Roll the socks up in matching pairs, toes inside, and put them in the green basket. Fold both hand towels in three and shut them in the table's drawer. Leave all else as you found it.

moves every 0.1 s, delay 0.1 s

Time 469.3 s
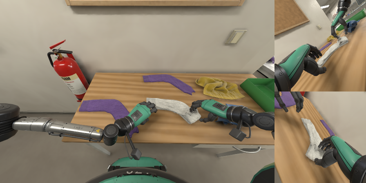C549 R578610302492599513449485585044t514518624i521576626m504576626r487577622l472579609e604581195 L519609303546579541441562447044t515483625i521424625m504424625r487424621l472421609e399565273 E500543

hold
R500502500
R500505500
R501508500
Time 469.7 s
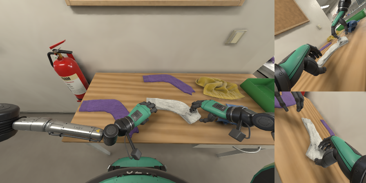C549 R578611302493599513449485585044t514518624i521576626m504576626r487577622l472579609e604581194 L519609303546579541441562447044t515483625i521424625m504424625r487424621l472421609e399565273 E500543

R501510500
R501511500499500500500
R501511500
R501510500
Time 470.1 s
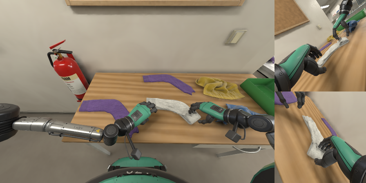C549 R579615302493599512449486585044t514518624i521576626m504576626r487577622l472579609e603582194 L519609303546579541441562447044t515483625i521424625m504424625r487424621l472421609e399565273 E500543

R500510500
R500508500
R501505500
R501503500
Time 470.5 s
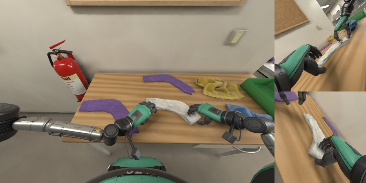C549 R579619302493599512449486585044t514518624i521576626m504576626r487577622l472579609e603582194 L519609303546579541441562447044t515483625i521424625m504424625r487424621l472421609e399565273 E500543

R500501500499500500500
hold
Rm500500499
hold
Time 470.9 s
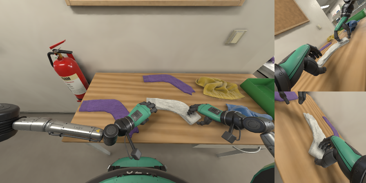C549 R579620302493599512449486585044t514518624i521576626m504576625r487577622l472579609e603582194 L519609303546579541441562447044t515483625i521424625m504424625r487424621l472421609e399565273 E500543

hold
Ri500500499
hold
R500501500
Rm501500501
R500501500
R500501500i499500501
R500502500
